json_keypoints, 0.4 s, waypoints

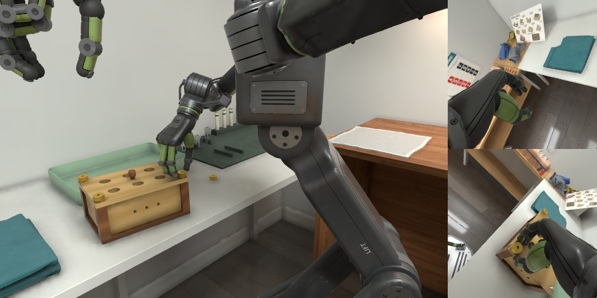R 265 36 885, 0 0 -100, 41 91 0, 31, tips 14 24 124, 24 71 125, 6 69 125, -10 41 61, -22 40 55. L 207 482 1176, 1 0 -100, -94 -33 -1, 34, tips 15 -22 124, 23 -71 125, 7 -71 125, -10 -41 66, -21 -39 60. Base. Camera -26 768 1192, 22 -92 -31, -97 -22 -3
{"right": {"points": [265.3, 35.5, 1005.3, 254.8, 12.9, 885.2, 275.8, 59.0, 885.4], "thumb": [14.4, 24.1, 123.8], "index": [24.3, 70.9, 125.0], "middle": [6.0, 68.8, 124.7], "ring": [-10.0, 40.9, 60.8], "little": [-22.0, 40.2, 54.8]}, "left": {"points": [206.2, 481.6, 1295.8, 182.0, 472.6, 1175.6, 232.6, 490.6, 1176.1], "thumb": [15.0, -22.4, 124.2], "index": [23.4, -70.9, 125.4], "middle": [6.6, -71.3, 125.4], "ring": [-9.9, -40.7, 65.6], "little": [-21.5, -38.8, 59.5]}, "base": [0.0, 0.0, 0.000]}

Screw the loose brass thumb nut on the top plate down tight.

{"right": {"points": [266.1, 35.7, 1005.6, 269.0, 10.5, 885.6, 262.6, 61.0, 885.6], "thumb": [14.5, 24.0, 124.7], "index": [23.3, 70.3, 125.1], "middle": [6.0, 69.5, 124.9], "ring": [-10.0, 40.6, 64.0], "little": [-20.8, 39.0, 58.8]}, "left": {"thumb": [14.9, -22.1, 124.2], "ring": [-10.0, -40.7, 65.2], "little": [-21.5, -38.9, 59.6]}, "base": [0.1, -0.1, 0.000]}
